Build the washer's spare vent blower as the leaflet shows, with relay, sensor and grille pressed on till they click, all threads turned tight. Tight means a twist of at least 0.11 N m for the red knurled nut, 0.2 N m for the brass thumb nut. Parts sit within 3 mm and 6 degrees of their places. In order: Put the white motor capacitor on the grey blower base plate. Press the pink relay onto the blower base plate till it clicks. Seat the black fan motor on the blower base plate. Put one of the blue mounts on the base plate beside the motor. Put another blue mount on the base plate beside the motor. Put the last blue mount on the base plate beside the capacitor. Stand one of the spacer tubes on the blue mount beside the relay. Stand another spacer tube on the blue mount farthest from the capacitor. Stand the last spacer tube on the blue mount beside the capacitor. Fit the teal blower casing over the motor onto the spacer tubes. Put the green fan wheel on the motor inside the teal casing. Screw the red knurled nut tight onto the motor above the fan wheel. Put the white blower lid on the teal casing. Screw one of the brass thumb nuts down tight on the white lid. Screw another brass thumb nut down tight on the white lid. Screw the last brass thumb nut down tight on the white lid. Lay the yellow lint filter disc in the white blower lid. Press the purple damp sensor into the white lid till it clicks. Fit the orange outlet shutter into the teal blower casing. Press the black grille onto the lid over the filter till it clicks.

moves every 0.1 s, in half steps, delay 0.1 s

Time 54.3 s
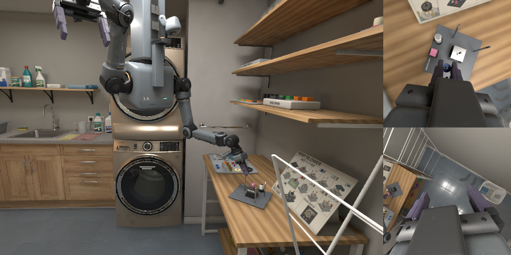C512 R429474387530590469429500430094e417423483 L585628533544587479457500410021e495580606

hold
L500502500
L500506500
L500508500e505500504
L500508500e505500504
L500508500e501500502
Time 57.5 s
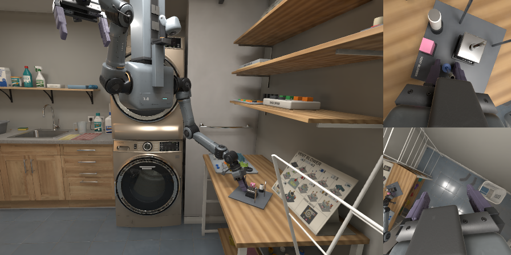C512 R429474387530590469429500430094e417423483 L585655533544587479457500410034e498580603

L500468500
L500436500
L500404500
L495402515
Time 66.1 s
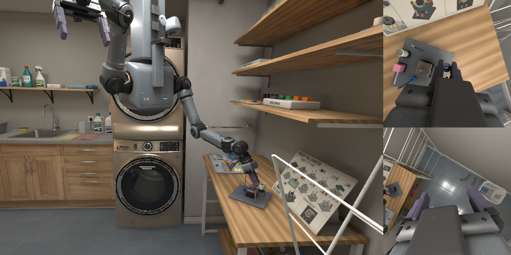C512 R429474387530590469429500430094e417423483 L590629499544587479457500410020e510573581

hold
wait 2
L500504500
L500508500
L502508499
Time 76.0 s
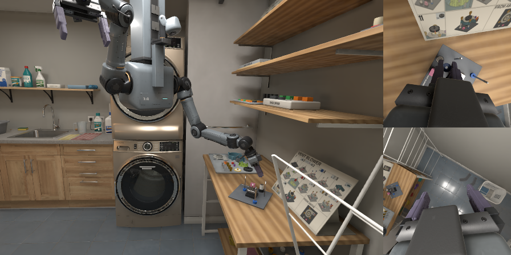C512 R429474387530590469429500430094e417423483 L607628525547587488474500403020e511575593

L519510456
L506512484
hold
hold
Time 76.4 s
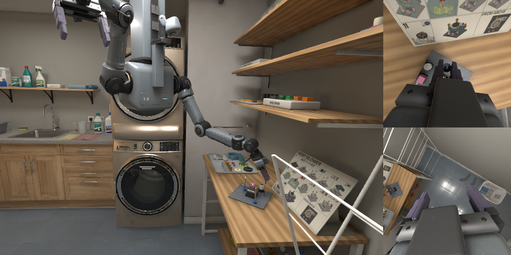C512 R429474387530590469429500430094e417423483 L611629517547587487474500403020e518570583

L500502500
hold
L500500500
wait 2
L500502500
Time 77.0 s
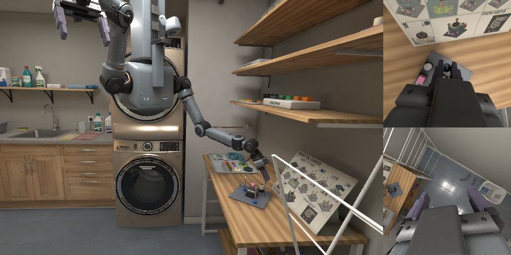C512 R429474387530590469429500430094e417423483 L611629517547587487474500403020e518570583

L498506501501500502500
L498508501
L500508500
L500508500
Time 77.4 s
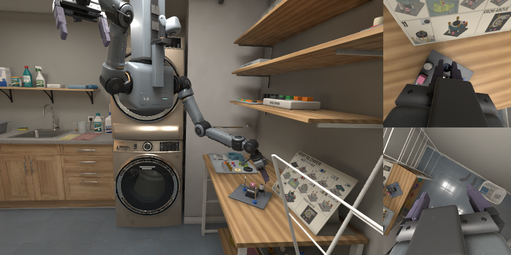C512 R429474387530590469429500430094e417423483 L611630517546588488474500403020e518570583

L500508500
L500506500
hold
hold
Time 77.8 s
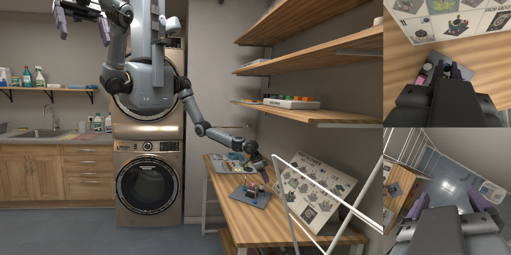C512 R429474387530590469429500430094e417423483 L611632517546588488474500403020e518570583

L500518500
L500540500
L500554500
L499560498
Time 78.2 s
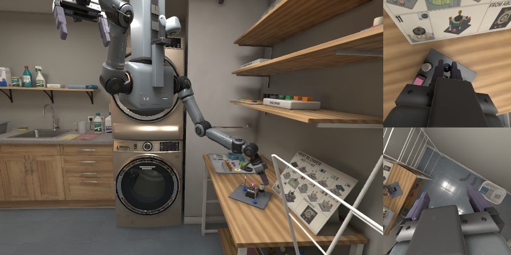C512 R429474387530590469429500430094e417423483 L611637517546588488474500403020e518570582

L500564500
L500562500
L500552500
L500540500
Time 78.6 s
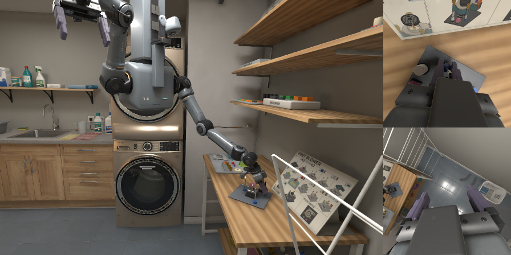C512 R429474387530590469429500430094e417423483 L611651517546588488474500403019e520567577

L500524500
hold
hold
L500500500
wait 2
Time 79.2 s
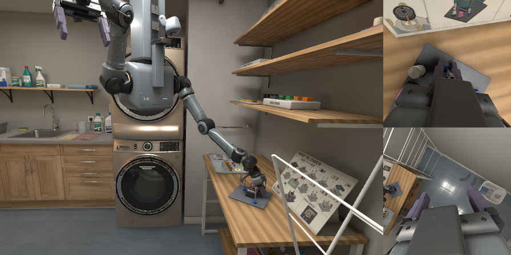C512 R429474387530590469429500430094e417423483 L611655517546588488474500403019e523564573

hold
L500500500500500500510
L500500500500500500509
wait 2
L500498500
L501484497
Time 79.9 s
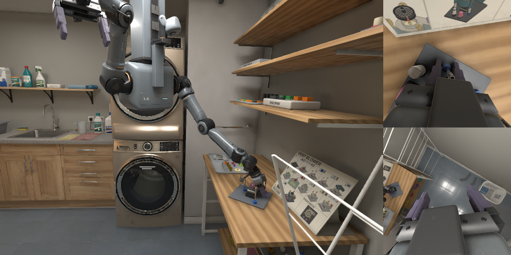C512 R429474387530590469429500430094e417423483 L611655517546588488474500403028e523564573

L500462500
L500430500499498503500
L499404503499496506500
L495396511497492509500
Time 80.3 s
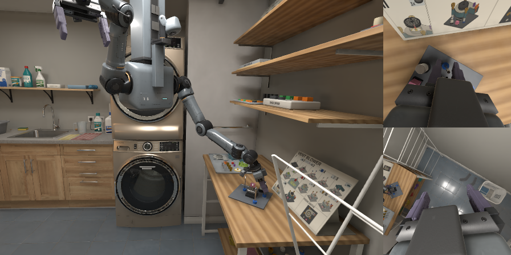C512 R429474387530590469429500430094e417423483 L610644517545588488475500403028e520567578

L487408528496488512500
L470450560498484516500
L456492593498482518500
L443518614498480518500
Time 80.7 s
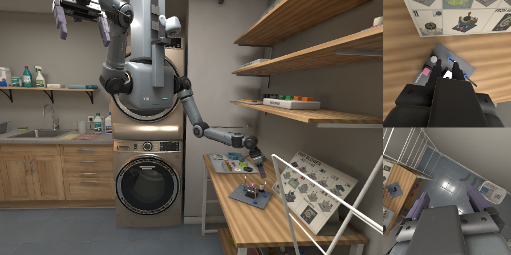C512 R429473387530590469429500430094e417423483 L606628526538592490484495401028e514572585

L442522619498480518500
L444522618499480520500
L444524618499480520500
L442524619500480519500
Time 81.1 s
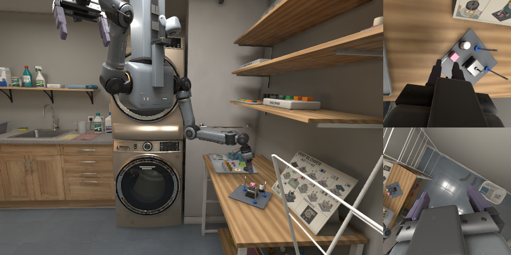C512 R429474387530590469429500430094e417423483 L594632552526596493500492400028e500579595

L440524620500480519500
L444522618502480518500
L443522617503478519500
L443520617503478519500
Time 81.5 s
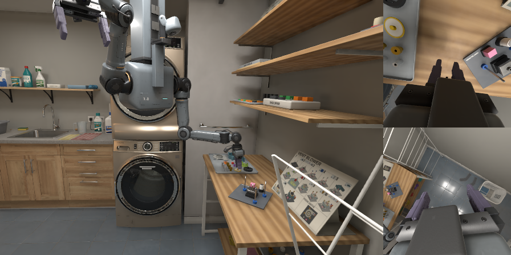C512 R429474387530590469429500430094e417423483 L581637578513599496516494402028e487582599

L443520617504480517500
L445520613504484514500
L453518603502488511500
L467522574502494506500
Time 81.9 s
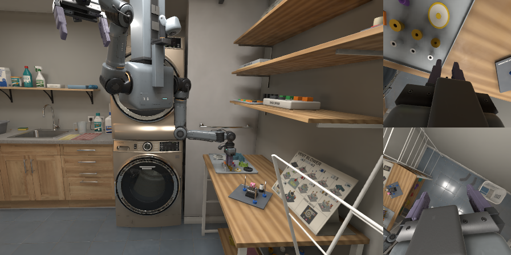C512 R429474387530590469429500430094e417423483 L569641603502600499530498405028e478582601

L481528541
L491520515
hold
hold
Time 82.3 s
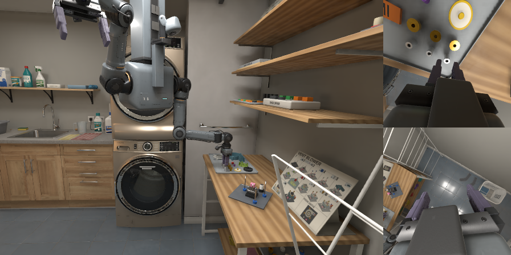C512 R429474387530590469429500430094e417423483 L565646612500600499532499405028e476582601

L502500499
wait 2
L500512500
L500524500
L500536500
